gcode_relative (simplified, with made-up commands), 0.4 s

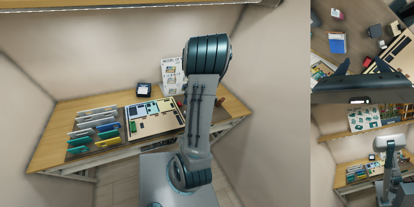R 495 -135 94, 0 0 -100, -80 61 0, 78. Base. Camera 1 143 645, 65 -6 -76, -9 -100 0

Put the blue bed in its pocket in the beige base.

G91 G1 X31.1 Y-75.1 Z-15.9 A0.4 B-0.1 C-6.1 S77.7
